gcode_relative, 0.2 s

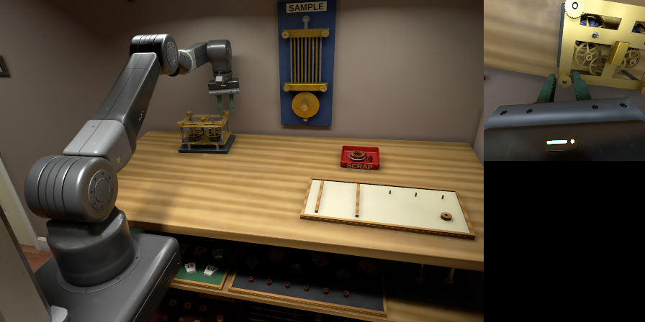R 827 -35 121, 0 0 -100, -28 96 0, 30. Base. Camera -381 -472 592, 84 27 -47, 27 -96 -8

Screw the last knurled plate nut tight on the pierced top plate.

G91 G1 X0.0 Y-0.5 Z0.4 A0.1 B0.0 C23.7 S30.0
